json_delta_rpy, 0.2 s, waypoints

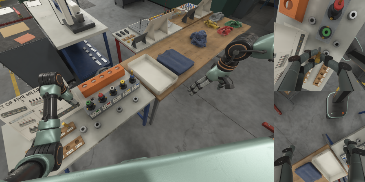R 395 -396 420, 0 0 -100, 0 100 0, 126, tips 0 -75 146, 12 74 147, -12 74 147. L 531 323 245, 5 2 -100, -62 -78 -5, 0, tips 0 9 144, 12 -11 147, -12 0 143. Base. Camera 125 -12 875, 56 -9 -82, -16 -99 0

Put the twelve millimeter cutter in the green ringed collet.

{"right": {"position": {"x": -0.3, "y": 0.0, "z": 0.1}, "rotation": {"roll": 0.0, "pitch": -0.1, "yaw": 0.0}, "index": {"index_x": 0.0, "index_y": -0.1, "index_z": 0.0}, "middle": {"middle_x": 0.0, "middle_y": -0.1, "middle_z": 0.0}}, "left": {"position": {"x": 30.1, "y": -51.7, "z": 5.7}, "rotation": {"roll": 0.4, "pitch": -0.7, "yaw": 0.0}, "thumb": {"thumb_x": 0.0, "thumb_y": -8.9, "thumb_z": -4.0}, "index": {"index_x": 0.0, "index_y": 14.0, "index_z": -6.0}, "middle": {"middle_x": 0.0, "middle_y": 2.3, "middle_z": -1.0}}, "base": {"forward": 0.3, "left": -0.4, "turn_left": 0.0}}
